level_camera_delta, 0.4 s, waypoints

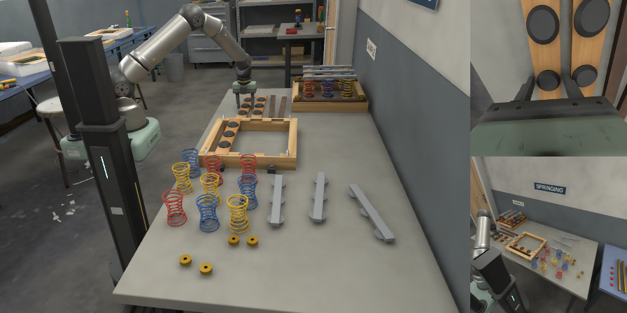R 13 614 1632, 0 100 0, 98 0 -18, 59. Base. Camera 628, -3 48 88, 100 6 0

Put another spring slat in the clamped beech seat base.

R500501500500500500460
